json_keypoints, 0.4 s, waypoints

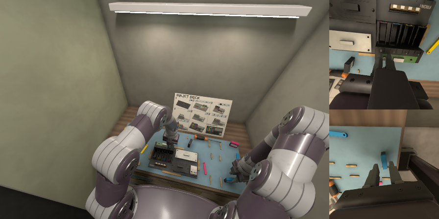R 305 -325 98, 0 0 -100, -99 -16 0, 30. L 437 51 87, 0 0 -100, 13 99 0, 13. Base. Camera 23 13 838, 70 13 -70, 18 -98 0
{"right": {"points": [305.0, -325.2, 218.3, 329.3, -321.0, 98.2, 280.3, -329.0, 98.3]}, "left": {"points": [437.5, 50.3, 207.1, 439.5, 67.2, 87.2, 435.3, 34.5, 87.0]}, "base": [0.0, 0.0, 0.000]}

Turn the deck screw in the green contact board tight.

{"right": {"points": [305.0, -325.2, 218.2, 329.3, -321.0, 98.2, 280.2, -329.0, 98.2]}, "left": {"points": [437.2, 49.9, 215.2, 435.2, 67.1, 95.3, 440.3, 34.5, 95.1]}, "base": [0.1, 0.0, 0.000]}
